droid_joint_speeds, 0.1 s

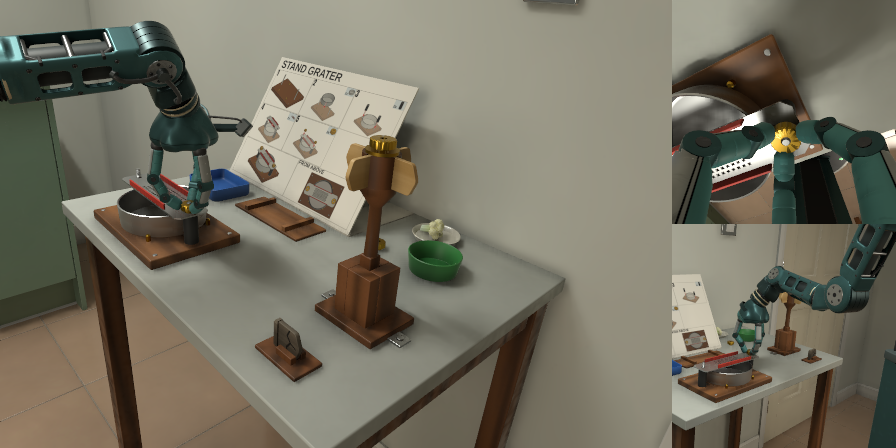R joints -13 13 83 30 -70 129, 481 145 92, -1 0 -100, -50 -87 1, 19, tips 0 -17 152, 18 10 152, -14 8 151. Torso joints 798. Base. Camera 455 -630 411, 31 85 -42, 95 -31 7

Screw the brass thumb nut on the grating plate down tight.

[-0.20, -0.13, 0.16, -0.91, 0.44, 1.51, 0.97, 0.000, -0.005, 0.009, 0.000, 0.000, 0.000, 0.000, 0.000, 0.000, 0.000, 0.000, 0.000, 0.00]
